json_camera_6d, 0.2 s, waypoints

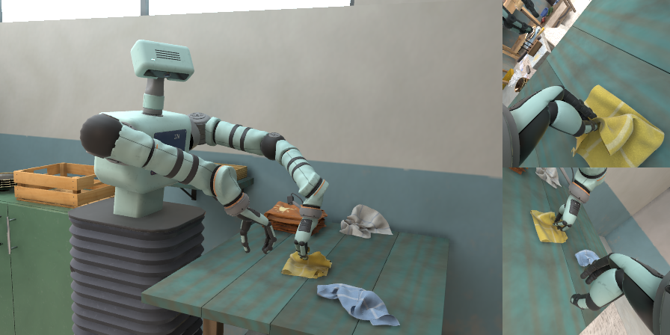R 13 203 1175, -2 99 17, 98 -1 18, 31, tips 13 18 105, 18 61 105, 3 61 106. L 154 259 1380, 12 88 47, 39 -47 79, 0, tips 11 -28 105, 19 -40 105, 3 -41 105. Base. Camera 1324, 3 -99 -16
{"right": {"position": [0.013, 0.203, 1.175], "rotation": [-0.181, -0.167, 0.969, 0.983, -0.007, 0.182], "gripper": 0.031, "thumb": [0.013, 0.018, 0.105], "index": [0.018, 0.061, 0.105], "middle": [0.003, 0.061, 0.106]}, "left": {"position": [0.154, 0.259, 1.380], "rotation": [-0.914, -0.090, 0.397, 0.390, -0.475, 0.789], "gripper": 0.000, "thumb": [0.011, -0.028, 0.105], "index": [0.019, -0.040, 0.105], "middle": [0.003, -0.041, 0.105]}, "base": [0.000, 0.000, 0.000]}

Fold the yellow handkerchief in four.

{"right": {"position": [0.013, 0.203, 1.175], "rotation": [-0.181, -0.167, 0.969, 0.983, -0.008, 0.182], "gripper": 0.030, "thumb": [0.013, 0.017, 0.104], "index": [0.018, 0.061, 0.105], "middle": [0.003, 0.061, 0.106]}, "left": {"position": [0.153, 0.269, 1.377], "rotation": [-0.913, -0.089, 0.397, 0.388, -0.486, 0.783], "gripper": 0.000, "thumb": [0.013, -0.041, 0.101], "index": [0.017, -0.034, 0.102], "middle": [0.003, -0.038, 0.104]}, "base": [0.000, 0.000, 0.000]}
